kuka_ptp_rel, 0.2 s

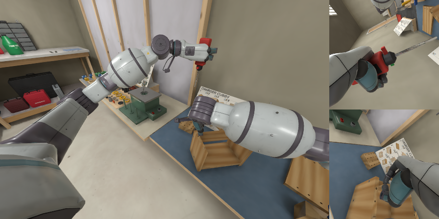R joints 106 20 -90 114 43 -92 67, 647 108 999, 10 -25 -96, 93 36 0, 0, tips 24 46 133, 27 68 135, 9 55 80. L joints 88 56 -43 105 -68 33 72, 817 176 1349, 93 -35 -10, 34 93 -11, 0, tips 13 -56 140, 27 -38 131, 8 -44 97. Torso joints 473. Base. Head 33 36. Camera 194 48 1449, 68 44 -59, 54 -84 0

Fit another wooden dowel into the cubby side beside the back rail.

R: PTP_REL {A1 -0.90, A2 0.30, A3 0.33, A4 0.12, A5 0.38, A6 0.65, A7 0.28}
L: PTP_REL {A1 -0.12, A2 0.04, A3 0.13, A4 -0.05, A5 0.18, A6 0.05, A7 -0.19}
